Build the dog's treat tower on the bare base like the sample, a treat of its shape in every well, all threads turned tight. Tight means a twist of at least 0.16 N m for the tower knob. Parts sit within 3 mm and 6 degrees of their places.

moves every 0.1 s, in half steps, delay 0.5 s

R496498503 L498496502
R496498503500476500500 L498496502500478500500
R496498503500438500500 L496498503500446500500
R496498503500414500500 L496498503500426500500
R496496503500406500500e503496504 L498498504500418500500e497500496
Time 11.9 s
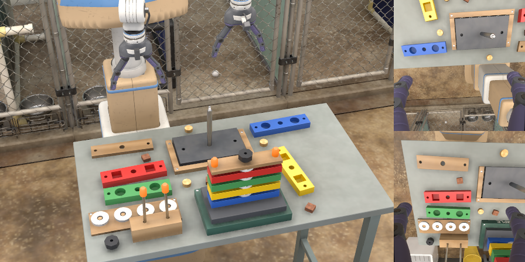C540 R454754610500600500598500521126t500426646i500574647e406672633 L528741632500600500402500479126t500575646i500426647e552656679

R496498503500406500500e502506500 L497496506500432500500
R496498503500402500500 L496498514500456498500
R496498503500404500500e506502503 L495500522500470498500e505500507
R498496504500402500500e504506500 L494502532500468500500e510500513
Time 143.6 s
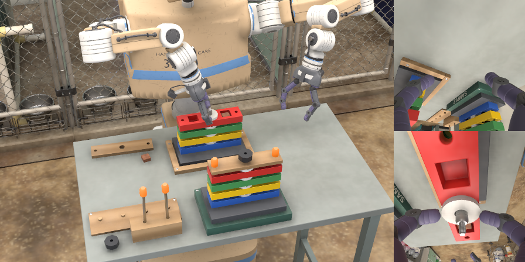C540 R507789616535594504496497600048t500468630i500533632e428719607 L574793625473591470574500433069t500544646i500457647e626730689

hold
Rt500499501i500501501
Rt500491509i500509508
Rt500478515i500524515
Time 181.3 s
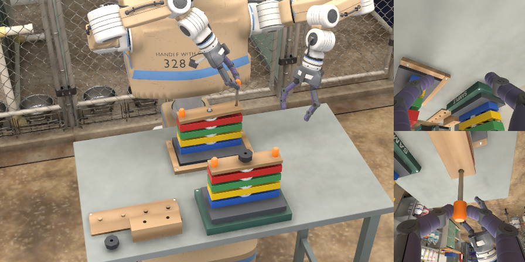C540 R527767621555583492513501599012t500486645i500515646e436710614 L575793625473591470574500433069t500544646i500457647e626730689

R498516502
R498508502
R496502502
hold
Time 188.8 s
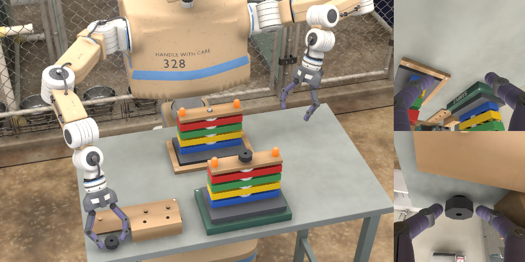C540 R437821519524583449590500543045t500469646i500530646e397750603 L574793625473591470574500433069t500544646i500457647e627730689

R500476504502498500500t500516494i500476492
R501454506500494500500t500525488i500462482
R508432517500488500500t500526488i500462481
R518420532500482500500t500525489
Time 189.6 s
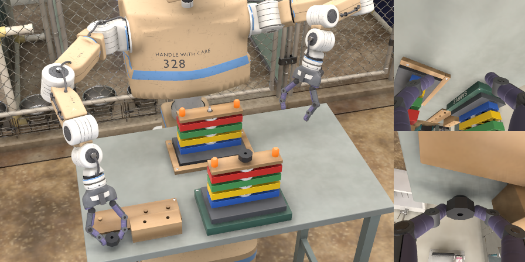C540 R438817519525583450589500545031t500477646i500525646e397748603 L574793625473591470574500433069t500544646i500457647e627730689

R560466590502476498500
R560466588502476498500
R560464588502476500500t500523491i500464484
R562464590500476500500
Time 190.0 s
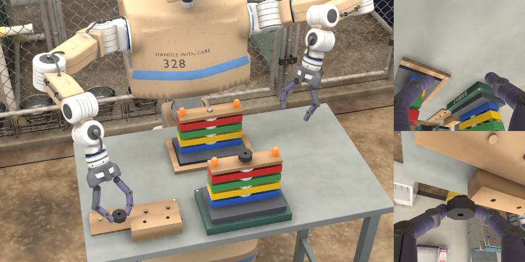C540 R446801531532583454581501558030t500478645i500525646e390738607 L574793625473591470574500433069t500544646i500457647e627730689

R562464590500476500500
R560464590502476498500
R562464590502474498500e520470500
R560466588502476500500e529470497
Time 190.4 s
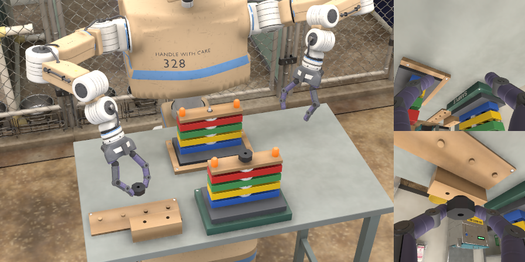C540 R457795546539583460572500569030t500478645i500525646e387735609 L574793625473591470574500433069t500544646i500457647e627730689

R560464588502476500500t500522491i500466484e531472496
R560464588502476500500e533472496
R560464588500476498500i500465484e536470498
R560466590500476498500
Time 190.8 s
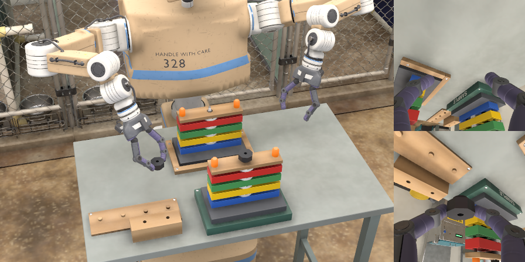C540 R469788565545583466559501580030t500478646i500525646e389731610 L574793625473591470574500433069t500544646i500457647e627730689

R560466590500476500500
R560468590502476500500
R558476586502478500500
R555488581500478498500
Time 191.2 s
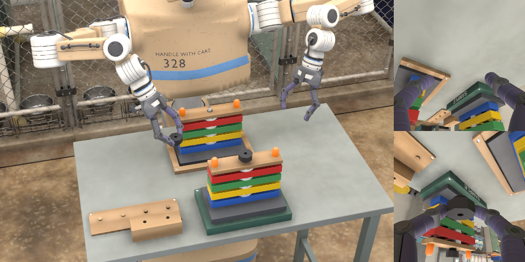C540 R482781583550583475545501589030t500478646i500525646e394724610 L574793625473591470574500433069t500544646i500457647e627730689

R546498570500482498500
R532502552502488498500
R517502530
hold
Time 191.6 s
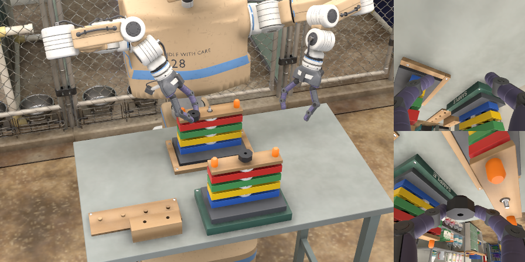C540 R497774604553583484528500596030t500478646i500525646e407716610 L574793625473591470574500433069t500544646i500457647e626730689

hold
hold
R498498502
hold
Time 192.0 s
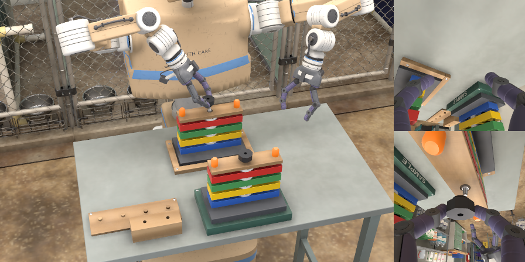C540 R506774617555583491517500599030t500478646i500525646e415715609 L575793625473591470574500433069t500544646i500457647e626730689

hold
R496498500i500464483
hold
hold
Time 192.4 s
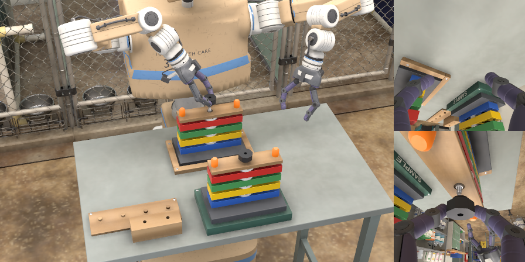C540 R506774617555583491517500599030t500478646i500525646e415715609 L574793625473591470574500433069t500544646i500457647e626730689

hold
R498502502498498500500
R496506500
R496510500
R496510500
R498510502
R498510502
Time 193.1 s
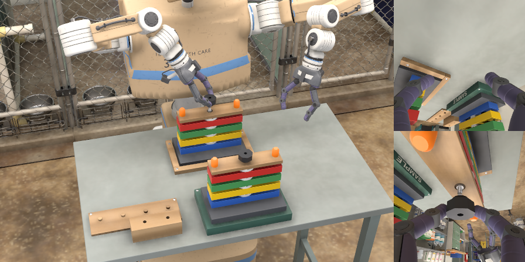C540 R506774617555583491517500599030t500478646i500525646e415715609 L574793625473591470574500433069t500544646i500457647e626730689

R498510502
R498506502
R498502502
R498500502500502500500
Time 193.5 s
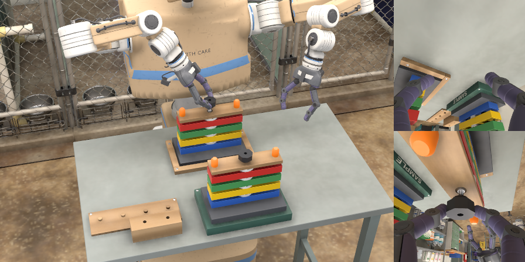C540 R506777616556583491516500599030t500478646i500525646e415717608 L574793625473591470574500433069t500544646i500457647e627730689

R498500502500514500500
R498500504500528500500e523476513
R500500504500536500500
R500500504500538500500
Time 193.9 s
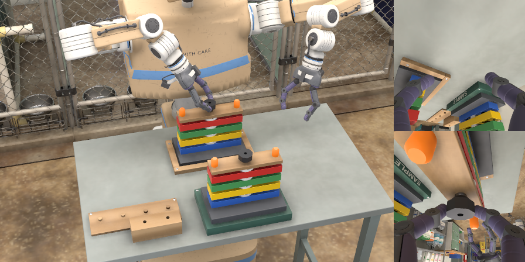C540 R506779616555583491516500599030t500478646i500525646e415718608 L574793625473591470574500433069t500544646i500457647e626730689

R500500504500538500500
R500500504498536500500t500524490i500463482
R500500504500538500500
R500500504500538500500
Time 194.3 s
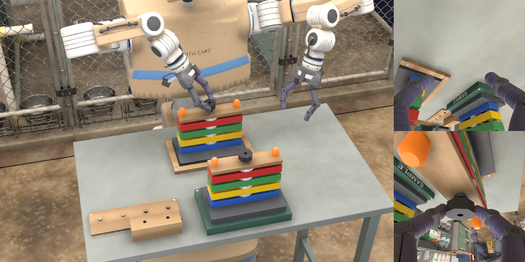C540 R506779617555583486525500597030t500478646i500524646e417715609 L574793625473591470574500433069t500544646i500457647e627730689

R502500504500538500500e552462540
R502500504500536500500e545458548
R500500502500524500500
Ri500463482
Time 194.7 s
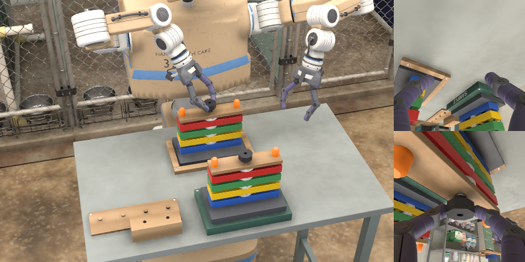C540 R506779617549583472549500587030t500477646i500524646e425709613 L574793625473591470574500433069t500544646i500457647e626730689

Rt500525490
Ri500462481
Rt500520493i500470488
Rt500507498i500489497
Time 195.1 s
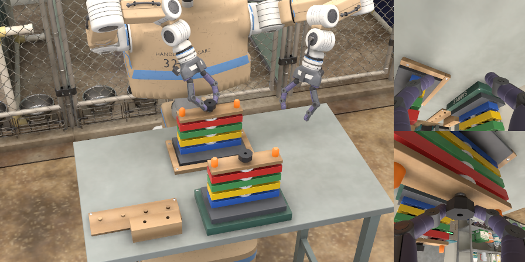C540 R506779617540583460571500571030t500477646i500524646e435701621 L574793625473591470574500433069t500544646i500457647e626730689

Rt500499500i500501500
Rt500497500i500503500
R498500500502500502500t500495500i500505500
R500498500509500509500t500492500i500507500
R500496500518500516500t500493500
R500496500524500521500t500496500i500503500
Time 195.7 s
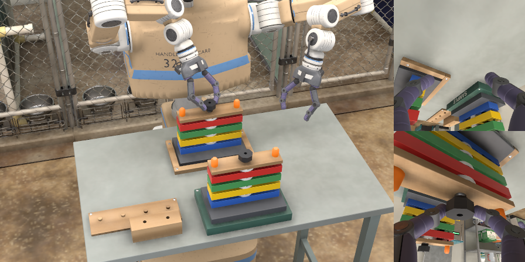C540 R506779617538583459573500568032t500476646i500525646e436700623 L574793625473591470574500433069t500544646i500457647e626730689

R500496500523500523500
R500496500523500523500
R502496500524500521500e529496514
R500496498524500521500e532490522
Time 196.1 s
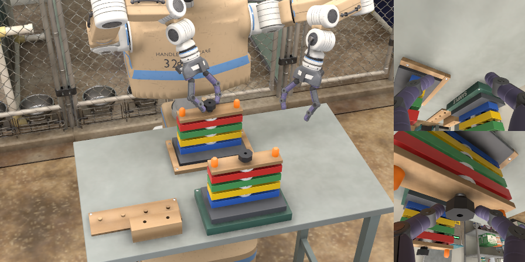C540 R506779617533587464573500568046t500468646i500531646e437701622 L575793625473591470574500433069t500544646i500457647e626730689

R500496498524500521500
R500498500523500523500
R502498500522494521500
R500496500512456514500
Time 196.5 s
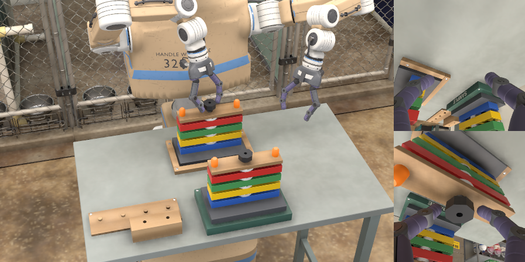C540 R507779617519596479573500568048t500467646i500532646e440702622 L575793625473591470574500433069t500544646i500457647e626730689

R498496502503416504500
R496498502500396500500
R496498502498390500500
R498498502498390500500
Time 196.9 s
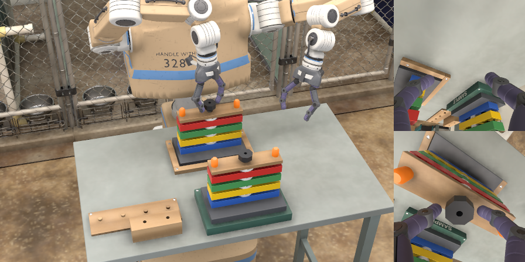C540 R507779617502600498572500569048t500467646i500532646e450702627 L575793625473591470574500433069t500544646i500457647e626729689

R498498504500392500500
R496498502500392500500
R496498502500390500500
R498498502500390500500
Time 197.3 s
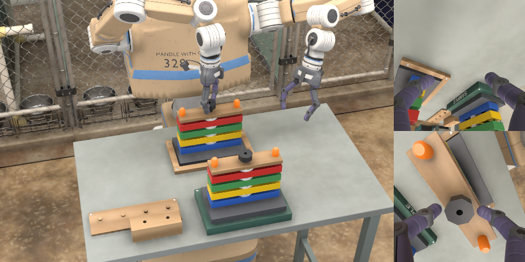C540 R507779616500600500523500597048t500467646i500532646e451700630 L574793625473591470574500433069t500544646i500457647e626729688

R498498502500392500500
R498498502500390500500
R496496502498394498500
R496498503500392498500
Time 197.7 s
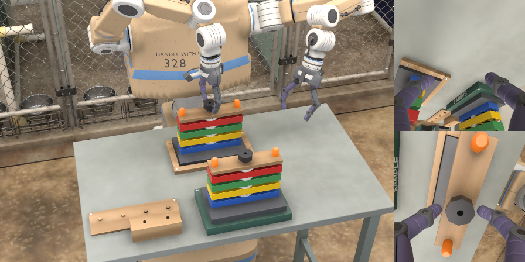C540 R507779616500600500439500579048t500467646i500532646e451696634 L575793625473591470574500433069t500544646i500457647e626729689

R498498502500392500500e502500502
R498498502500390500500
R498498502500390500500e502504498
R496498502500390500500e500504496
